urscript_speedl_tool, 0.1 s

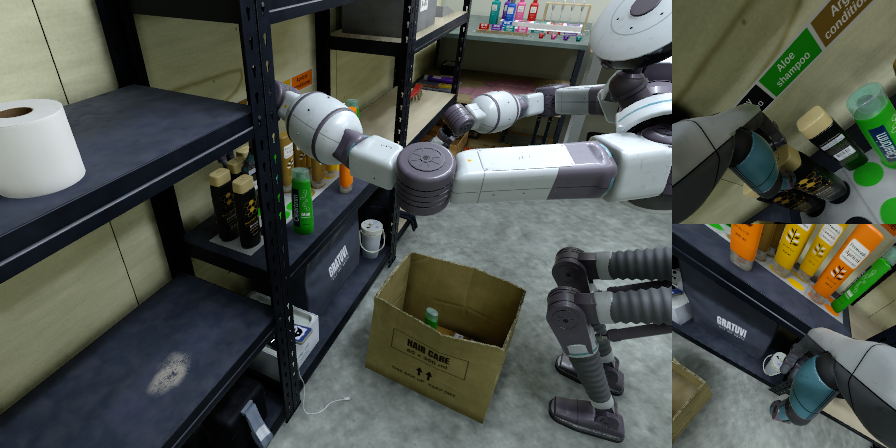R 334 761 1444, 13 99 -7, -87 15 46, 51, tips 21 22 153, 30 93 155, 6 94 155. L -283 545 1127, -23 97 -12, 88 15 -46, 31, tips 21 -31 153, 30 -83 154, 5 -83 154. Base. Camera 1339, 0 55 83, 100 0 0

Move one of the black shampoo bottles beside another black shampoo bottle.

speedl(in_tool([0.000, 0.000, 0.000, 0.00, 0.00, 0.00]), a=5) # right
rq_move(146) # right
set_thumb([0.000, 0.000, 0.000]) # right
set_index([0.000, 0.000, 0.000]) # right
set_middle([0.000, 0.000, 0.000]) # right
speedl(in_tool([0.007, 0.004, 0.028, 0.00, 0.00, 0.00]), a=5) # left
rq_move(220) # left
set_thumb([-0.005, 0.046, 0.015]) # left
set_index([0.002, -0.029, 0.009]) # left
set_middle([0.003, -0.015, 0.005]) # left
set_base([0.000, 0.000, 0.00])
